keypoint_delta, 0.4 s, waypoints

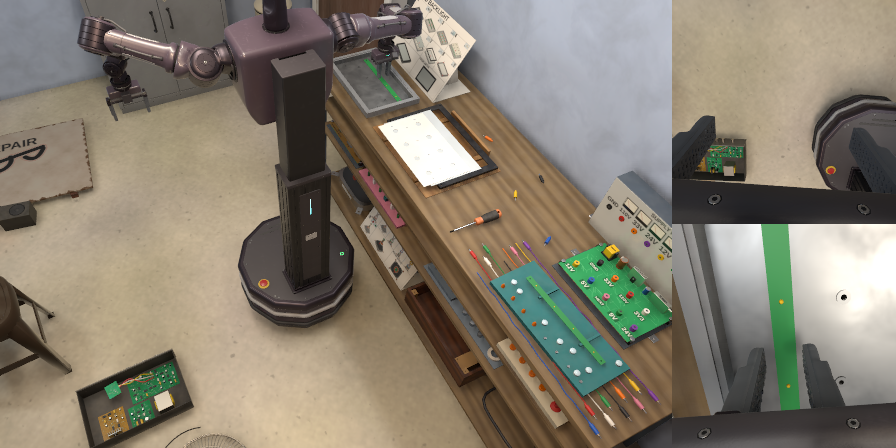R 236 1419 1960, 0 100 -2, -90 0 -43, 30. L -734 1326 1565, 0 100 0, 90 0 44, 110. Base. Camera 2223, 2 78 62, 100 -2 0

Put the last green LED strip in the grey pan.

R515480496498501513502500490 L500500499500500500500500500 B500500500
